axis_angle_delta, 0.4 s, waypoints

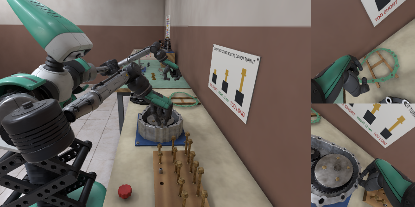R 536 -133 94, 4 -1 -100, 100 0 4, 0, tips 15 37 125, 16 58 126, 6 45 64, -10 42 58, -22 41 52. L 629 347 120, -1 1 -100, -100 0 1, 12, tips 17 -28 106, 17 -67 107, 6 -44 75, -10 -40 66, -21 -39 60. Base. Camera 485 -762 429, 4 92 -38, 100 -4 1

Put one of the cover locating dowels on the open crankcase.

right position: 0.1 0.0 -0.5; thumb: 0.1 0.8 -0.3; index: 0.1 -0.8 -0.2; middle: 0.0 0.0 0.0; ring: 0.0 0.0 0.0; little: 0.1 -0.1 0.1
left position: 0.0 0.0 0.0; gripper: 1.2; thumb: 0.0 0.0 -0.1; index: 0.0 0.0 0.0; middle: 0.0 0.0 0.0; little: 0.0 0.0 0.0
base: 0.0 0.0 0.0
